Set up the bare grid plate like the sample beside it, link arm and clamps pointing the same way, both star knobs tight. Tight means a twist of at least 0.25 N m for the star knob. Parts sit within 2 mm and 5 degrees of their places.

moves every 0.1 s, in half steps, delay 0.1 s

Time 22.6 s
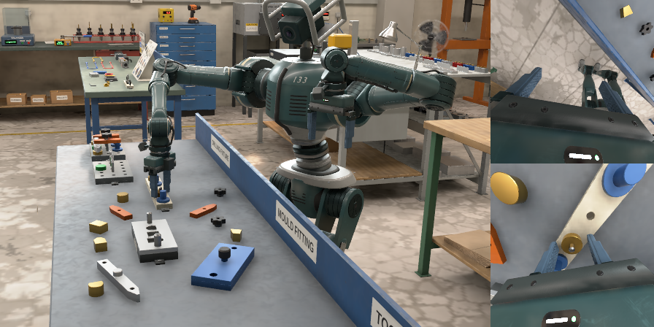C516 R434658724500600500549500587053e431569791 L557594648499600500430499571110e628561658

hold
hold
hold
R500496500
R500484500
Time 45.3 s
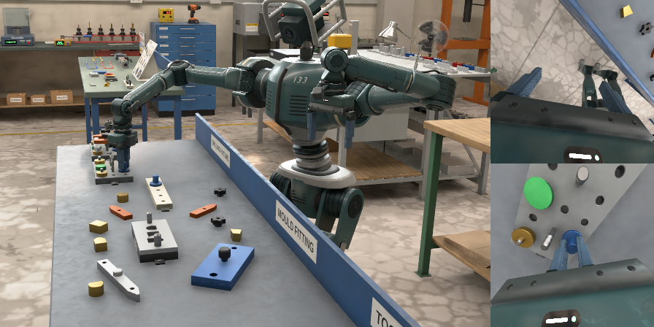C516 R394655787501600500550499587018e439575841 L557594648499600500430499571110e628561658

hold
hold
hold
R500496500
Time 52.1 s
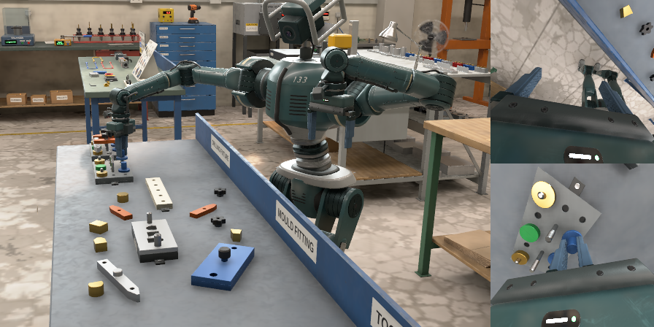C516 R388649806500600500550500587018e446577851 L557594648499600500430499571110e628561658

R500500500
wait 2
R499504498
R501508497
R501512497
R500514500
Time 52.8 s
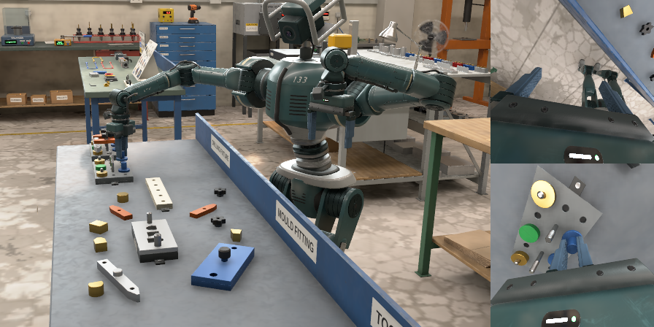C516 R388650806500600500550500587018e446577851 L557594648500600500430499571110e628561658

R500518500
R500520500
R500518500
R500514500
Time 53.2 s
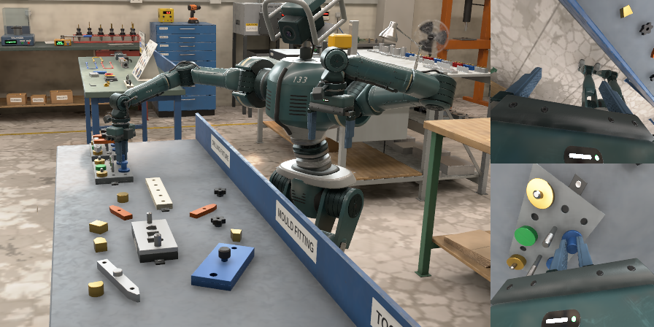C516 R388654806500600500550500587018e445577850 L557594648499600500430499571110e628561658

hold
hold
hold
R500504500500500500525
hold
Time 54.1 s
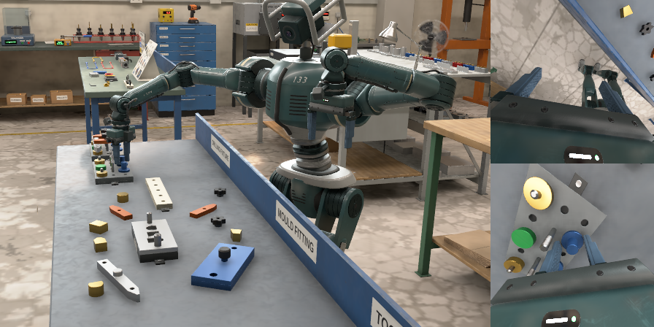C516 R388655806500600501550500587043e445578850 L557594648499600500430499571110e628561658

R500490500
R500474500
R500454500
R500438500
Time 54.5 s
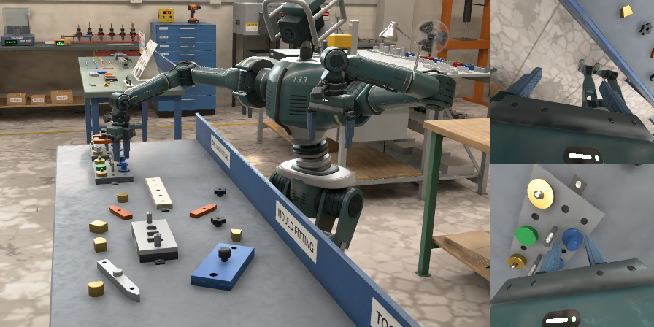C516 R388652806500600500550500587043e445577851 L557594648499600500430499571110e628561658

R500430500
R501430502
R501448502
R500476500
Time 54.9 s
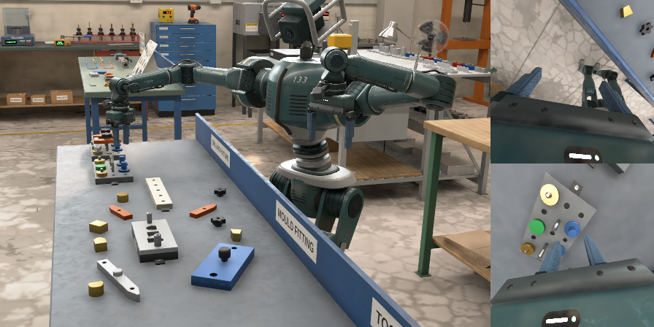C516 R388637806500600500550500587043e447577853 L557594648499600500430499571110e628561658

hold
hold
R500500500
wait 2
B501502500
B503506500
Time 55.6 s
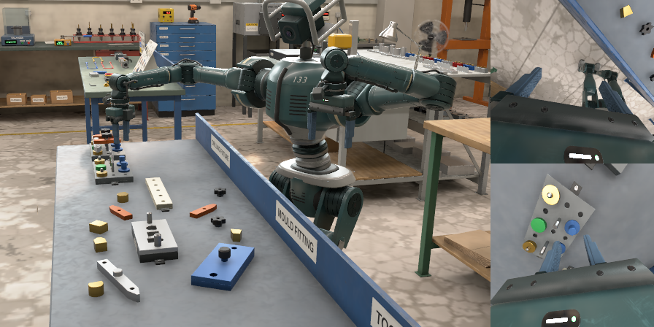C516 R388636806500600500550500587043e447576853 L557594648500600500430499571110e628561658

B505509500
B507512500
B509514501
B510517501
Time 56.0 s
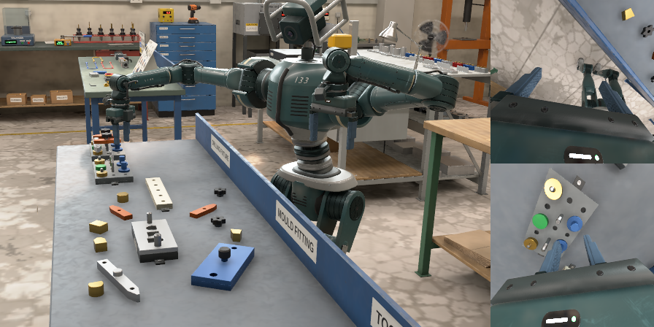C516 R389636802500600500550500587043e448576849 L558594644499600500430500571110e629561654

B512520501
B513523500
B514525501
B515527501
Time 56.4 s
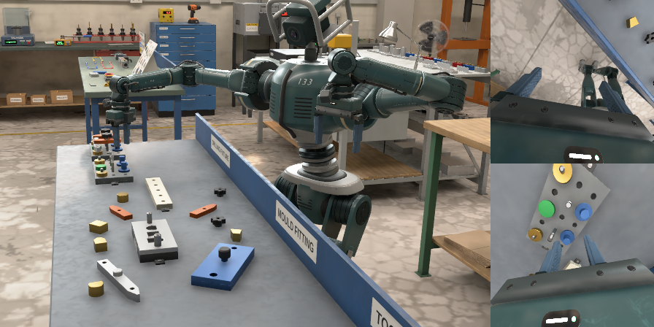C516 R391636793500600500549500587043e450576839 L560594635499600500430500571110e632561645

B517529501
B519531501
B520533501
B520535501
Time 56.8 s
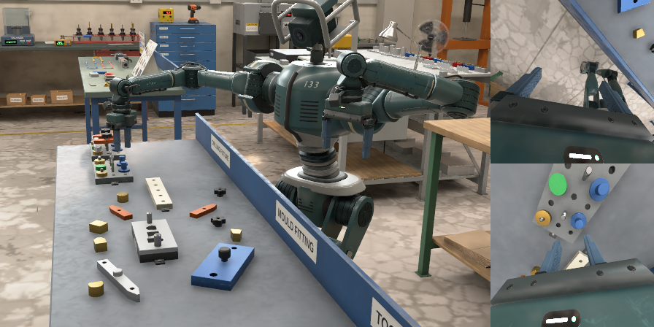C516 R395636779500600500549500587043e453576825 L564594621499600500430500571110e635561632

B521537501
B522538501
B522538501
B522539501
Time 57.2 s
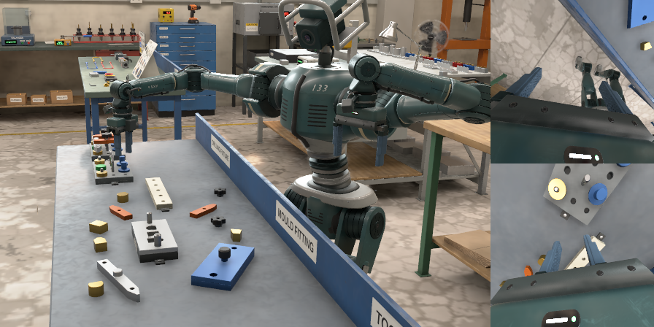C516 R399636761500600500549500587043e457576808 L569594604499600500429499571110e640561615

B523540501
B524541501
B524541502
B524541502
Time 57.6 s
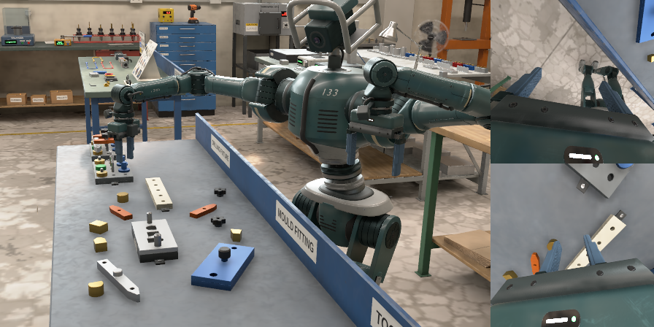C516 R404636742500600500549500587043e462576789 L574594585499600500429499571110e645561596

B523540501
B523540501
B523540501
B523539501
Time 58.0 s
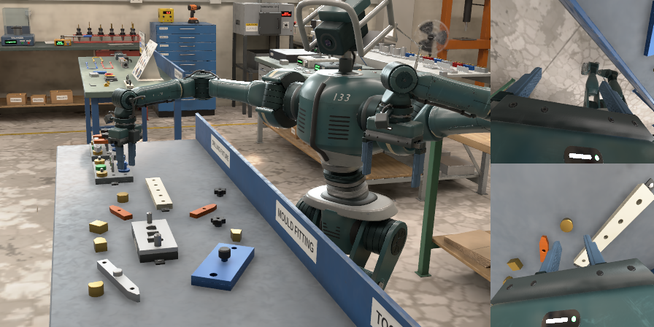C516 R409636722500600500548500588043e466576769 L580594566499600500429499570110e651561577

B522538501
B521536501
B520534501
B519533501
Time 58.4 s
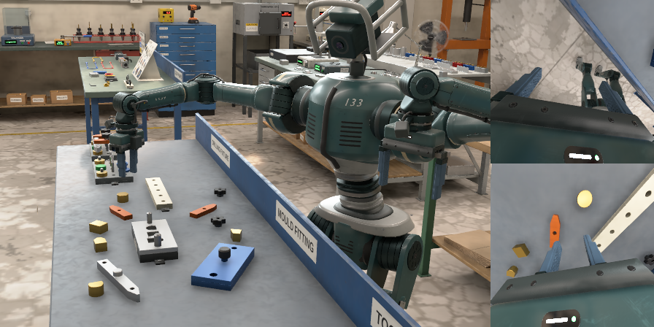C516 R413636703500600500548500588043e471576750 L585594547499600500429499570110e656561559

B518532501
B517530501
B516527501
B514524501
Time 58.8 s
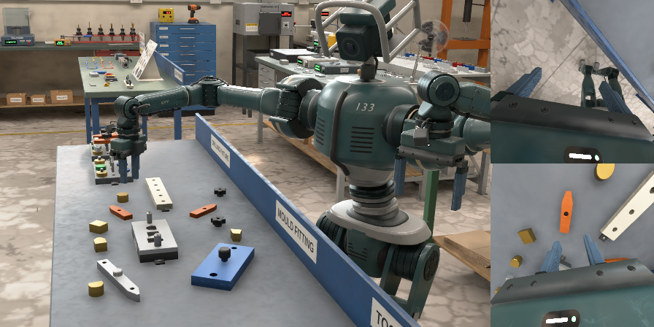C516 R417636687500600500548500588043e475576735 L589594532499600500428499570110e660561544

B513522501
B511520501
B510518501
B508515500
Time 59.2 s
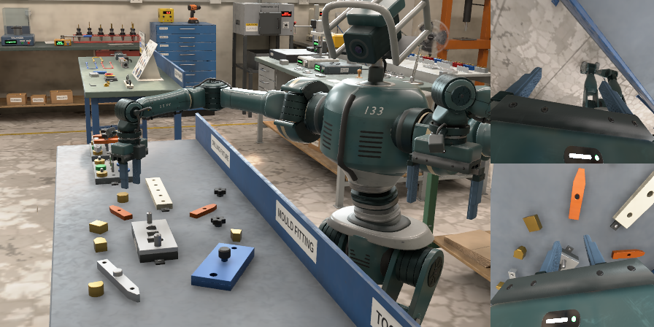C516 R420636676500600500547500588043e477576724 L593594522499600500428499570110e663561534

B507511500
B505508500
B504506500
hold
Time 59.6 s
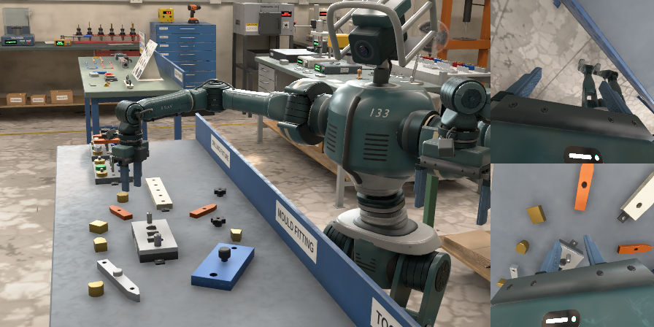C516 R422636670500600500547500588043e479576718 L594594516499600500428499570110e665561528

hold
hold
hold
hold
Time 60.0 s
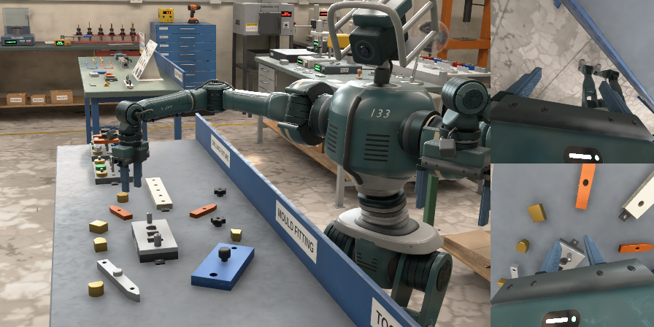C516 R422636669500600500547500588043e479576717 L594594515499600500428499570110e665561527

R502500474500502500500
R504500449500506500500
R506500423500510500500
R508500408500512500500
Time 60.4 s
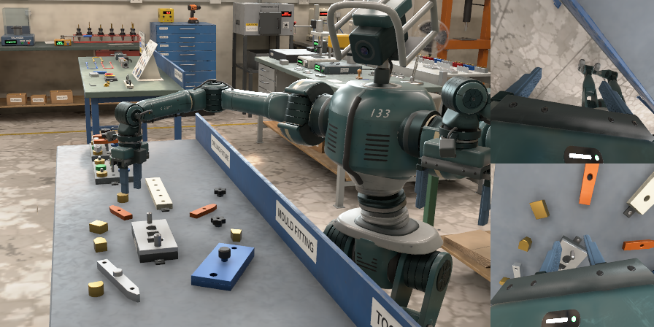C516 R422636664500600500549500587043e477576715 L594594515499600500428500570110e665561527

R508498398500514500500
R507498396500516500500
R509500395499518498500
R508500393499518498500
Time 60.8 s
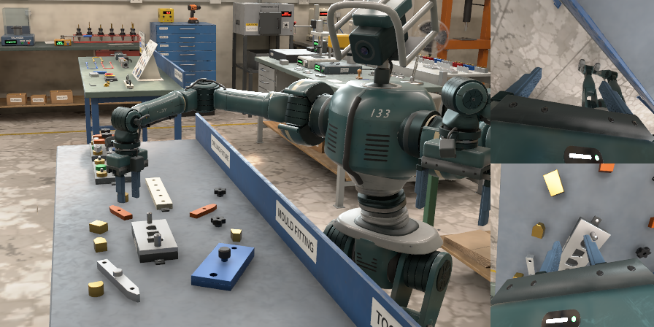C516 R424636644500600501558499582043e470573702 L594594515500600500428500570110e665561527

R509500395500518500500e474484416
R509498395498520501500
R509498395498520501500
R507500396500518500500
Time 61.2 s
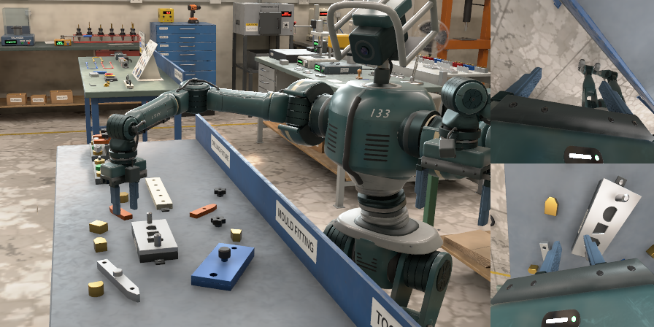C516 R425636621500600501569500573043e464571684 L594594515500600500428500570110e665561527

R506500395500516500500
R509500395498516501500
R509502395498516501500
R508506401498514501500
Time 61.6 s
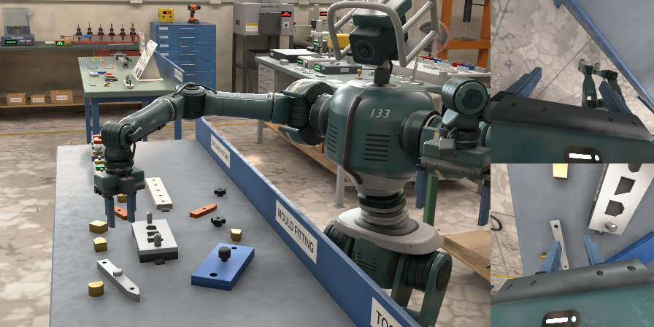C516 R427636599500600501577499563043e463571664 L594594515500600500428500570110e665561527

R506532416500510500500
R505556439500506500500
R501564466
R500552486
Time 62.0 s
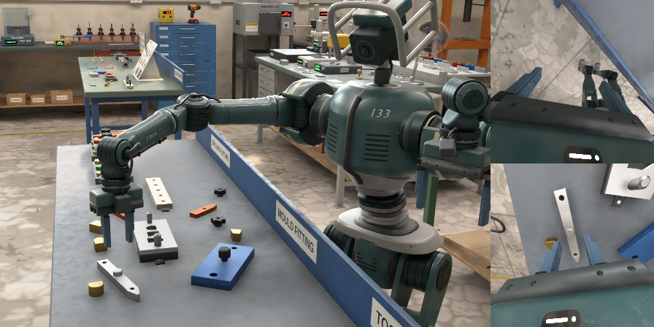C516 R429642581500600501582499557043e467576644 L594594515500600500428500570110e665561527

R501530497498500501500
hold
R498500501
hold
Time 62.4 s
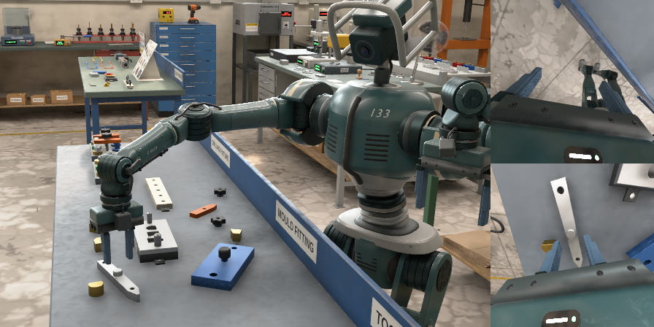C516 R429649580500600500582500557043e468579642 L594594515499600500428500570110e665561527

hold
R500500500
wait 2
R498516501
R495534503
R495548503
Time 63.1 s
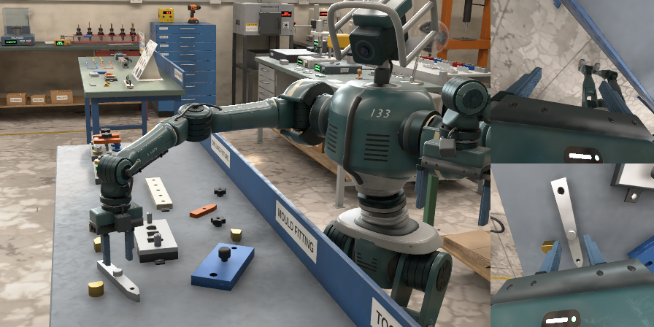C516 R428651580500600500582500557043e468580642 L594594515499600500428499570110e665561527

R497550502500502500500
R500544500
R500532500
R498518501
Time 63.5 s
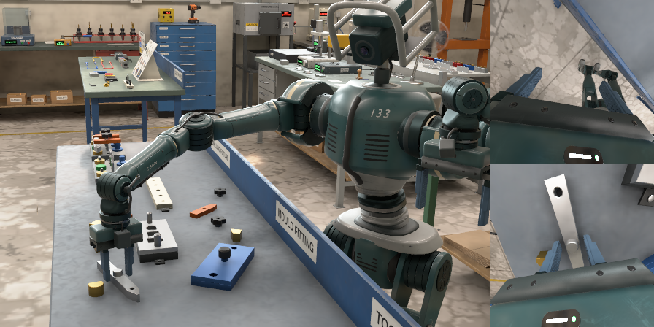C516 R428661580500600500583500556043e469586640 L594594515499600500428499570110e665561527

hold
hold
hold
R500500500500500500471
hold
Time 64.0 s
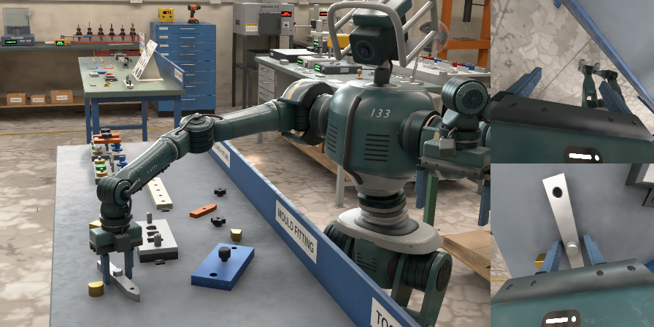C516 R428662580500600500583500556043e470587639 L594594515499600500428499570110e665561527

hold
hold
hold
hold
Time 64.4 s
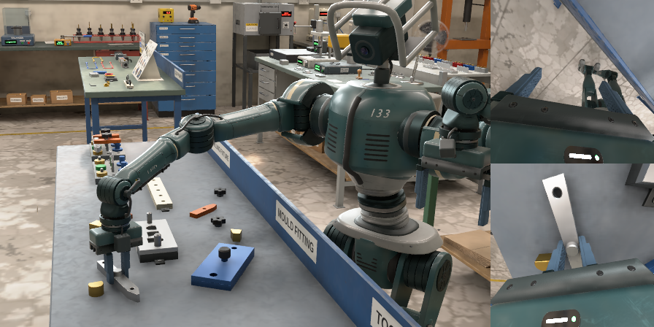C516 R428662580500600500583500556026e470587639 L594594515499600500428499570110e665561527

R500486500
R500464500
R500432500
R500406500
R500394500
